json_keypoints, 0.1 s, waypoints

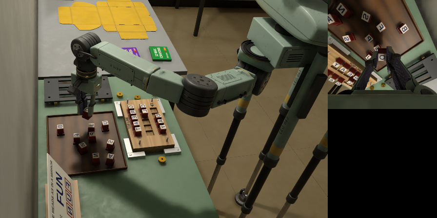R 788 -60 109, 1 0 -100, 75 -66 1, 20. Base. Camera 881 838 879, -30 -71 -63, -95 28 14
{"arm": {"points": [786.6, -59.8, 228.6, 772.5, -46.9, 108.4, 802.7, -73.1, 108.7]}, "base": [0.0, 0.0, 0.000]}

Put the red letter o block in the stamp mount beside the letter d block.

{"arm": {"points": [750.0, -62.8, 232.3, 742.1, -48.9, 112.3, 757.5, -77.1, 112.3]}, "base": [0.5, 0.4, 0.000]}
